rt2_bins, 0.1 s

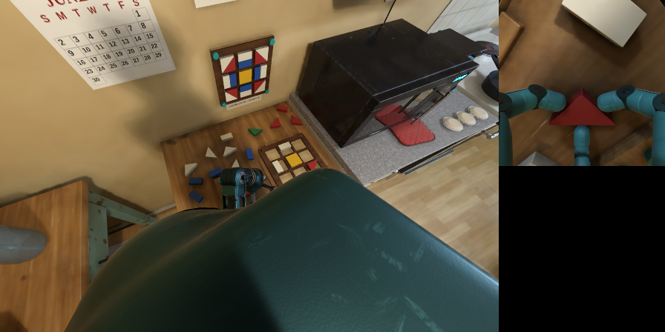R 250 -240 10, 0 0 -100, 19 98 0, 40, tips 0 -28 136, 24 14 136, -25 14 136. Base. Head -46 62. Camera 74 -46 742, 32 -33 -89, -72 -69 0

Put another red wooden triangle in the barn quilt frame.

0 128 128 128 128 128 128 201 128 130 128 126 127 128 130 127 128 128 128 128 128 128
